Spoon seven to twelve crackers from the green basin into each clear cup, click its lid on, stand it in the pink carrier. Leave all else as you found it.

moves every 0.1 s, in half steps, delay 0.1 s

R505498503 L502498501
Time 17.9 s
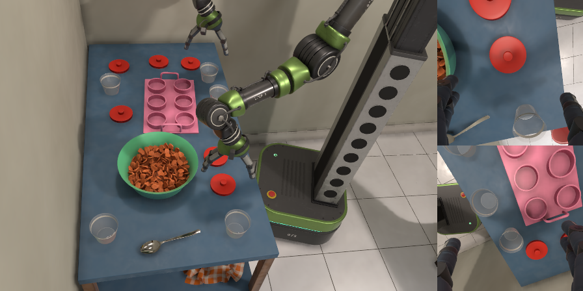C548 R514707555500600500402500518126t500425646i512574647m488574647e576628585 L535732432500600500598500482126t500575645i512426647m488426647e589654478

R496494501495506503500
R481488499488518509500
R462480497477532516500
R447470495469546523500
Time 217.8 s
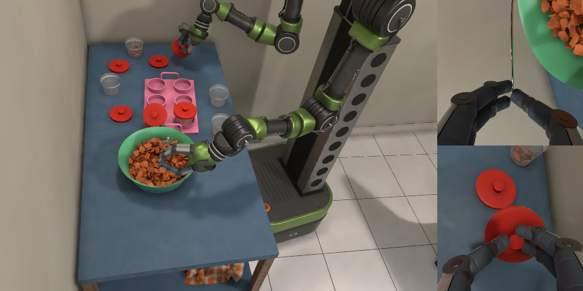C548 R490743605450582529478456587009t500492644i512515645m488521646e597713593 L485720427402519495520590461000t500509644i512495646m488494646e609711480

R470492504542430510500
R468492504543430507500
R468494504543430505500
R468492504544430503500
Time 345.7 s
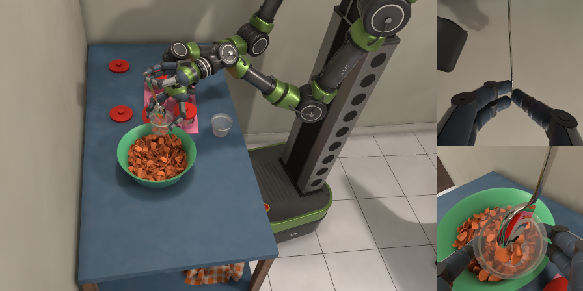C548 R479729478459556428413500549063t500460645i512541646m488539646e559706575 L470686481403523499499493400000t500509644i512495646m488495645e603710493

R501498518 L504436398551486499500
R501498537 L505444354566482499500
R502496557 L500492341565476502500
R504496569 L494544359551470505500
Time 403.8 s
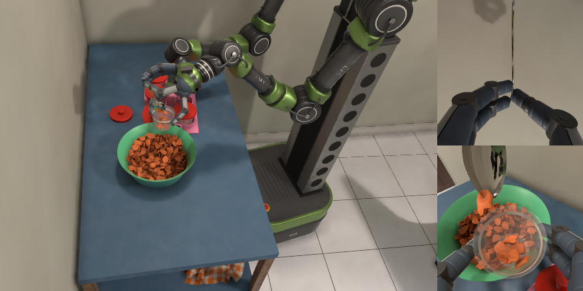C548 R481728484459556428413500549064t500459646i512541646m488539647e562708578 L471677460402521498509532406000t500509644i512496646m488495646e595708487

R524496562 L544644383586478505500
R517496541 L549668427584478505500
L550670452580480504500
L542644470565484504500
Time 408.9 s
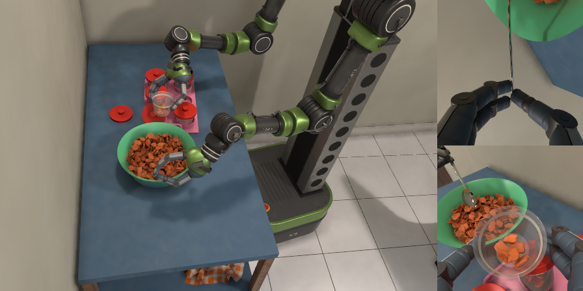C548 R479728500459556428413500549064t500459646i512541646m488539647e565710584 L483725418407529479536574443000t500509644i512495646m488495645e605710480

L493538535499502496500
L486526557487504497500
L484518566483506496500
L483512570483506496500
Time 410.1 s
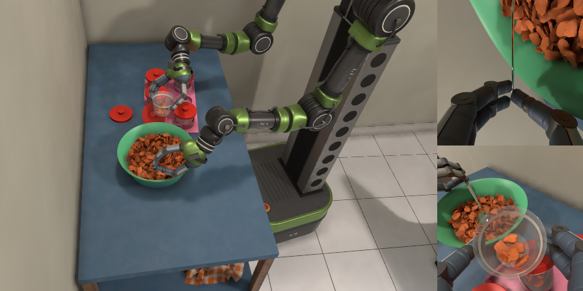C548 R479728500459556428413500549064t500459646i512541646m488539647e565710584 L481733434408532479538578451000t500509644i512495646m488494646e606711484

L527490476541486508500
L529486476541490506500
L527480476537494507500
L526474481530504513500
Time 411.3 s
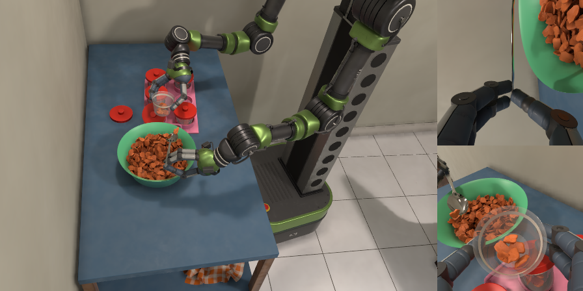C548 R479728500459556428413500549064t500459646i512541646m488539647e565710584 L489726429401516495517596480000t500509644i512495646m488494646e613712482

hold
hold
L494480510485498498500
L484460519470498495500
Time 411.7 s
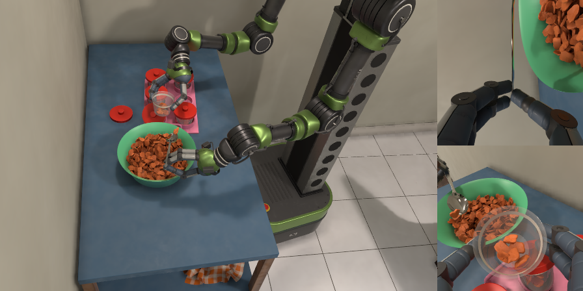C548 R479728500459556428413500549064t500459646i512541646m488539647e565710584 L489726429401516495517596480000t500509644i512495646m488494646e613712482

L472432536447496493500
L462412551432496491500
L453402572418496488500
L447402588412494488500m500523486
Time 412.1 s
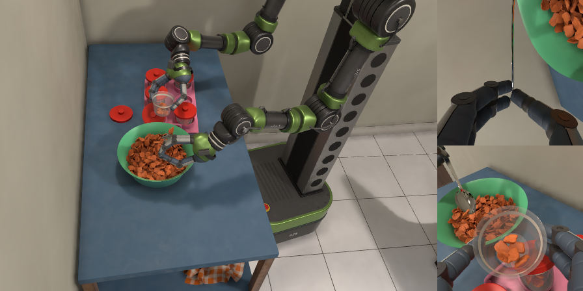C548 R479728500459556428413500549064t500459646i512541646m488539647e565710584 L484715434403519488522585452000t500509644i512495646m488494646e612712484

L442412604410494488500
L442430612410494488500
L449472613419498490500
L460520601433502490500
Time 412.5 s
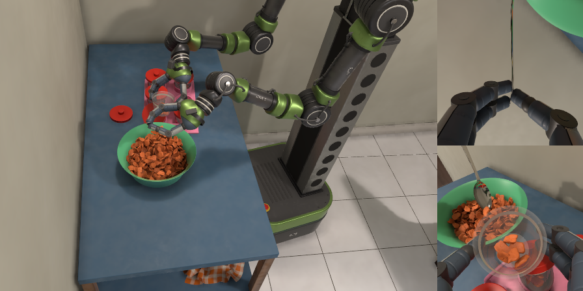C548 R479728500459556428413500549064t500459646i512541646m488539647e565710584 L474702451405518475530548418000t500509644i512495646m488495646e605711488

L475554571455504493500
L489568538474504494500
L500572508487502497500
L506572490
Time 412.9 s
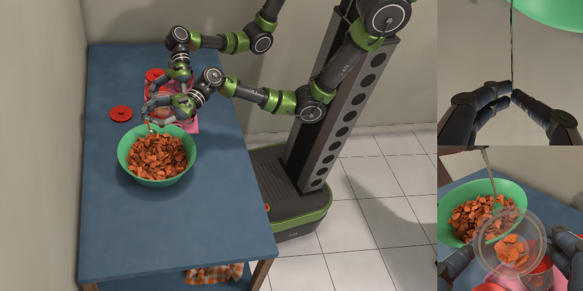C548 R479728500459556428413500549064t500459646i512541646m488539647e565710584 L469712463405515473530523407000t500509644i512495646m488495646e603710491

L510564468501500502500
L517552446507500502500
L526536410513498503500
L535520381519496503500
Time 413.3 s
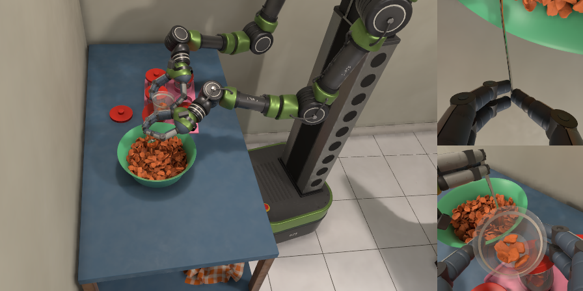C548 R479728500459556428413500549064t500459646i512541646m488539647e565710584 L471720457405514473530524408000t500508644i512494646m488496645e605711491

L540498370526494506500i500526485m500521488
L540476374534492510500
L538462385540490510500
L529462395544492511500
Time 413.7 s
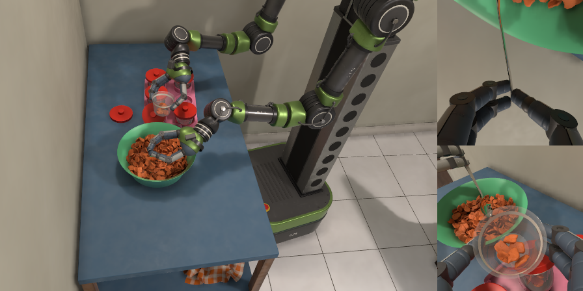C548 R479728500459556428413500549064t500459646i512541646m488539647e565710584 L477720436405515472532540414000t500508644i512494646m488496645e608711487

L490484407550502510500
L444512420554514509500
L407538437555526506500
L396552457549528506500
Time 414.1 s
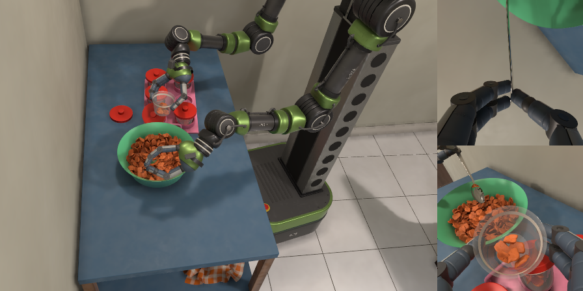C548 R479728500459556428413500549064t500459646i512541646m488539647e565710584 L474719420404517479527565429000t500509644i512495646m488495646e604710481

L422554485534522504500
L458552513
L488544540502506499500
L498532556490504501500
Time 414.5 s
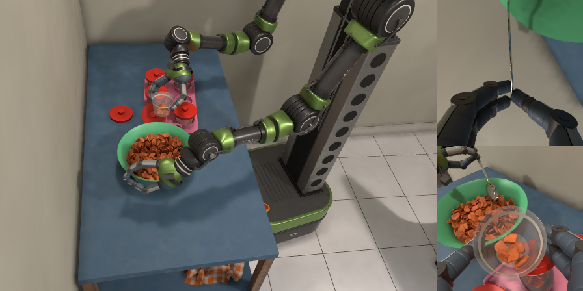C548 R479728499459556428413500549064t500459646i512541646m488539647e565710584 L462728418402517494518578440000t500509644i512495646m488495646e591704472

L499520566484504500500
L496512571482506501500
L496506573484504500500
L499504566
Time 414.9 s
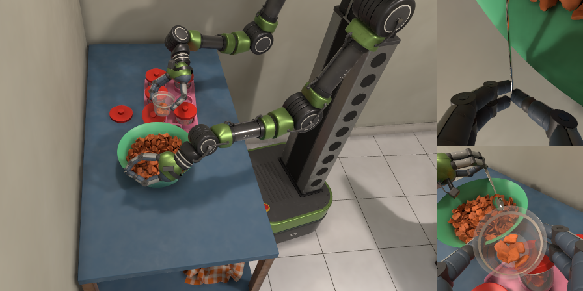C548 R479728500459556428413500549064t500459646i512541646m488539647e565710584 L461732428402517495516572433000t500509644i512495646m488495646e593706476

L504504548504500499500
L507506527516496500500
L508502506527494499500
L507496494529494501500
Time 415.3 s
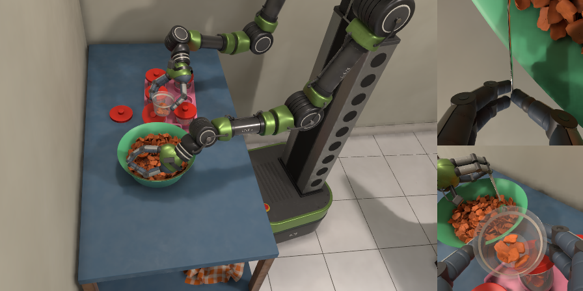C548 R479728500459556428413500549064t500459646i512541646m488539647e565710584 L461733436402517494517574435000t500509644i512495646m488495646e595707479

L509488485531494500500i500523486m500523486
L510482483531494500500
L511480480535494501500
L517482477535494501500
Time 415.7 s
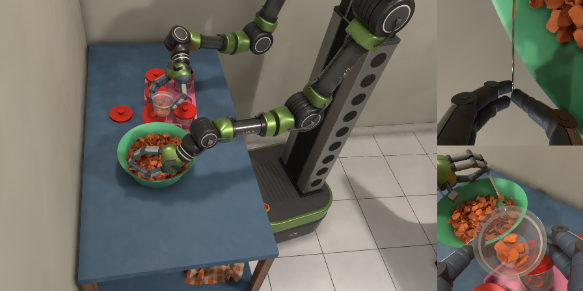C548 R479728500459556428413500549064t500459646i512541646m488539647e565710584 L462732434402518494519584450000t500509644i512496645m488494646e595707478

L531484475535492501500
L545482476533492500500
L563482480529494501500
L575480485525496502500
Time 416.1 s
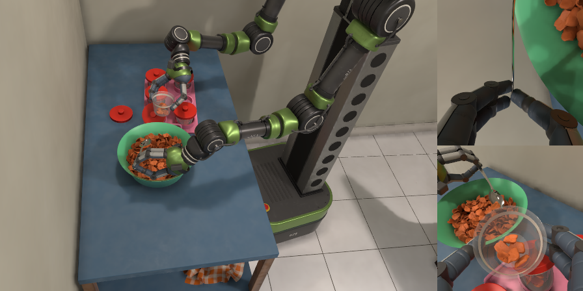C548 R479728500459556428413500549064t500459646i512541646m488539647e565710584 L469729429402519493520594471000t500509644i512496645m488494646e598708476

L587486494517498502500
L591486499509498504500
L586490505503500505500
L572492506500500506500
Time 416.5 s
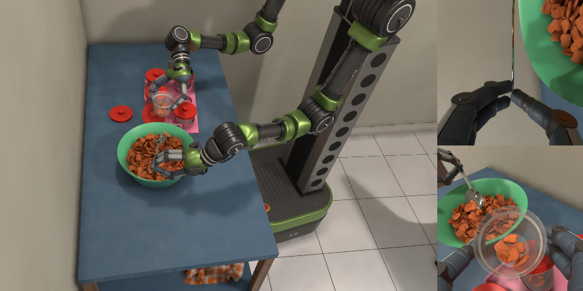C548 R479728500459556428413500549064t500459646i512541646m488539647e565710584 L482727428402518493519596478000t500509644i512496645m488494646e606710479

L547494504
hold
hold
L502500501
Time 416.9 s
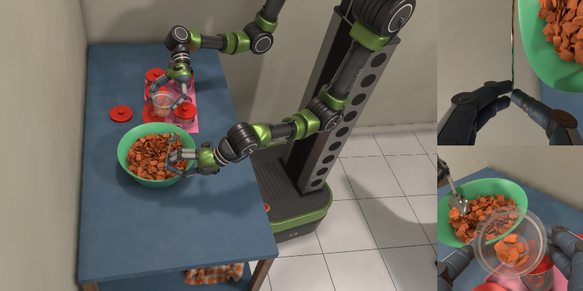C548 R479728500459556428413500549064t500459646i512541646m488539647e565710584 L489726429401516493517596478000t500509644i512496645m488494646e613712482

hold
hold
hold
hold
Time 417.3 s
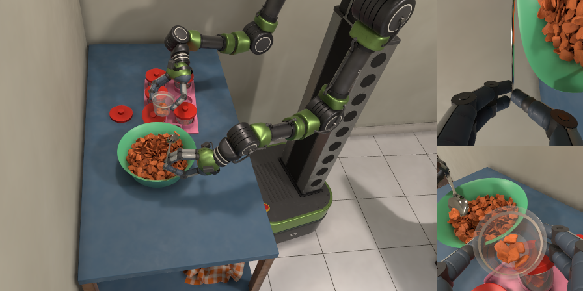C548 R479728500459556428413500549064t500459646i512541646m488539647e565710584 L489726429401516493517596478000t500509644i512496645m488494646e614712483

L493478496501500498500
R501498498 L483456492501498496500
R502500475 L469424485502498493500
R501502450 L463406485502498491500
R500502421 L460398496497498490500t500476487i500522487m500524485
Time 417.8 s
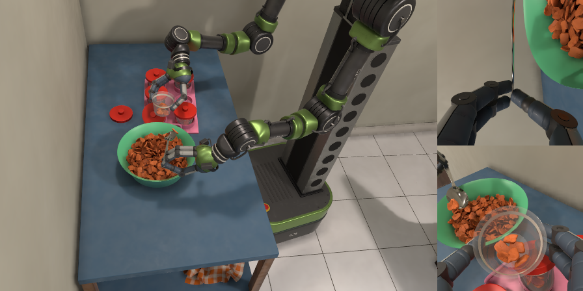C548 R479728499459556428413500549064t500459646i512541646m488539647e564710583 L487721428402518493519596478000t500509644i512496645m488494646e610711480

R501502407 L461402518493500489500
R501500409 L470422551486502493500
R503502425 L479444578476506496500
R503500456 L485458586461510500500
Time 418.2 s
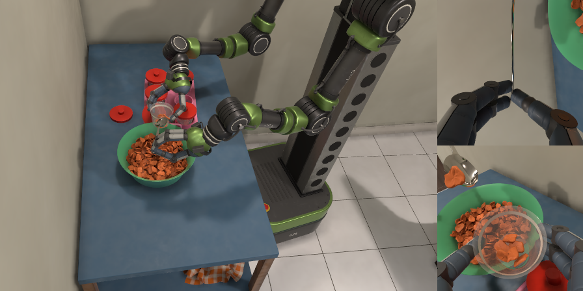C548 R479729484459556428413500549064t500459646i512541646m488539647e560708578 L480705429403523492524594475000t500509644i512496645m488495646e600708476

R503498481 L482460583444516500500
L479458580430520502500
L478456582424522501500
L480454590420522502500
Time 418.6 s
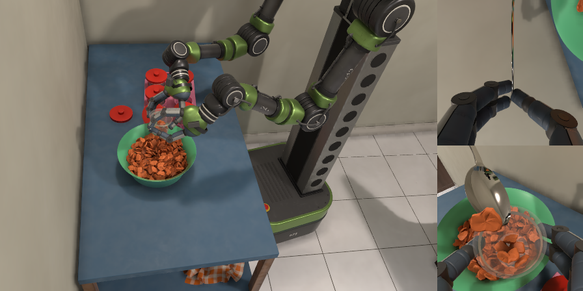C548 R479729478459556428413500549064t500459646i512541646m488539647e559707575 L476697445403522493522579443000t500509644i512496645m488495646e600709483

L483450600418522501500
L485452607416522501500
L488458613416522501500
L492470612418522503500
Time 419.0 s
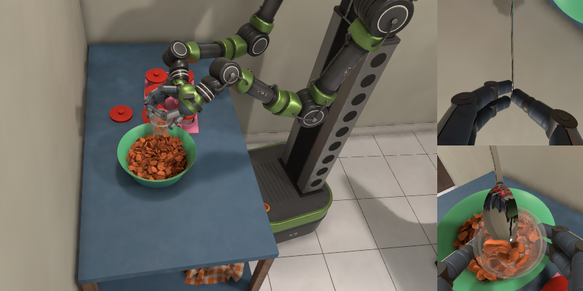C548 R479729478459556428413500549064t500459646i512541646m488539647e559707575 L473690459402520496514549414000t500509644i512496646m488495646e601710487

L496480604426520503500
L500490587440516501500
L502496564457512501500
L501498537473508501500
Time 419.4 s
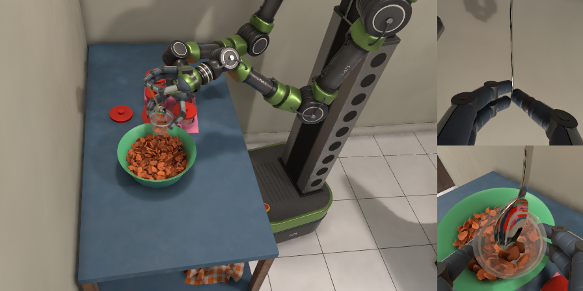C548 R479729479459556428413500549064t500459646i512541646m488539647e559707575 L471686476402519499503507400000t500509644i512495646m488495646e604711492

L502496514490504501500
L502476483509498502500
R503498503 L502454452529494501500
R510496522 L503436402549486500500
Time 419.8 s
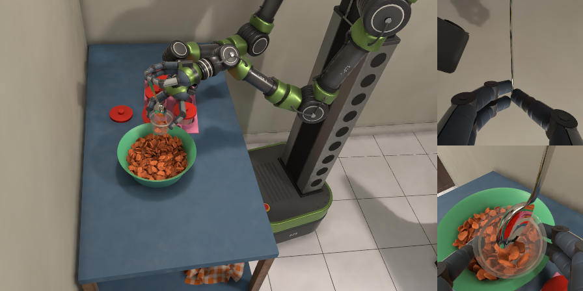C548 R479729479459556428413500549064t500459646i512541646m488539647e559707575 L471685480402519500499497400000t500509644i512495646m488495646e605711492

R515496544 L505440360566482499500
R523496566 L512484325576480499500
R528494577 L522538313581480502500
R530494575 L535602340585478503500
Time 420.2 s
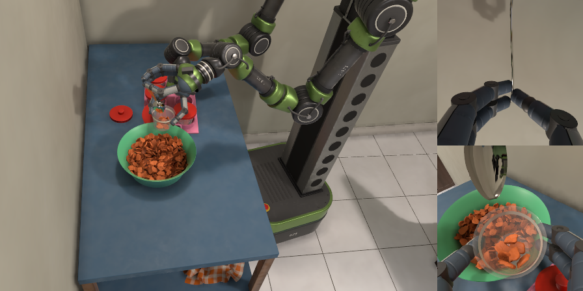C548 R481728484459556428413500549064t500459646i512541646m488539647e562708578 L472677460402519497508530405000t500509644i512495646m488495646e597708487

R525494564 L544644383588478504500
R517496541 L549668427586478505500
L548668452578480505500
L542644470563484504500
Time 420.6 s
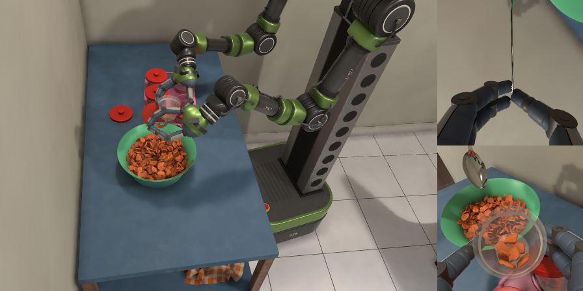C548 R485728496459556428413500549064t500459646i512541646m488539647e568711584 L478698437402518495517572433000t500509644i512496646m488495646e603710481

L532610481546488502500
L521564493527494501500
L510528497
L504508501504498499500
